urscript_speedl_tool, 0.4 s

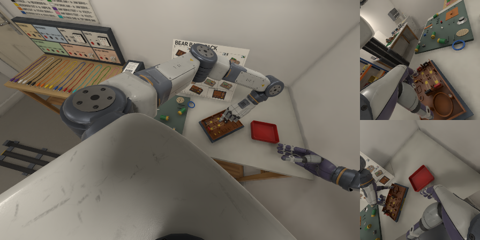R 418 486 127, -83 41 38, 56 61 57, 96, tips 15 -12 123, 21 106 124, 4 106 125, -13 107 122, -28 104 102. L 263 552 332, -5 100 -2, 90 5 43, 70, tips 15 12 123, 15 -102 125, 6 -44 74, -10 -40 66, -21 -39 60. Base. Head 47 60. Camera 632, 0 87 49, 100 0 0

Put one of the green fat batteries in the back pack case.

speedl(in_tool([0.000, 0.000, 0.000, 0.00, 0.00, 0.00]), a=5) # right
rq_move(0) # right
set_thumb([0.000, 0.000, 0.000]) # right
set_index([0.000, 0.000, 0.000]) # right
set_middle([0.000, 0.000, 0.000]) # right
set_ring([0.000, 0.000, 0.000]) # right
set_little([0.000, 0.000, 0.000]) # right
speedl(in_tool([0.044, -0.077, 0.005, -0.02, -0.02, -0.23]), a=5) # left
rq_move(146) # left
set_thumb([0.000, -0.044, 0.001]) # left
set_index([0.000, 0.038, 0.003]) # left
set_middle([0.000, 0.000, 0.000]) # left
set_ring([0.000, 0.000, 0.000]) # left
set_little([0.000, 0.000, 0.000]) # left
set_base([0.000, 0.000, 0.000])
set_head([0.00, 0.00])
